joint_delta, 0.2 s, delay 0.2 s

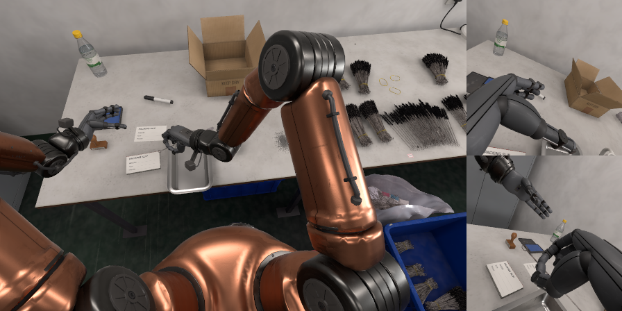R joints -16 60 -1 116 -39 -48 19, 452 140 198, 4 59 -81, 75 51 41, 0, tips 15 32 90, 16 42 91, 5 38 53, -8 36 47. L joints 31 41 -6 108 103 53 -77, 533 268 263, 33 -90 -30, -91 -38 16, 81, tips 13 10 103, 18 -89 104, 3 -89 105, -11 -90 102. Torso joints 177. Camera 46 -8 810, 50 -7 -87, -13 -99 0

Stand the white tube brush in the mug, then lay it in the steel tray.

R513588474460378455425500t501504498i501496497m500500500r500500500
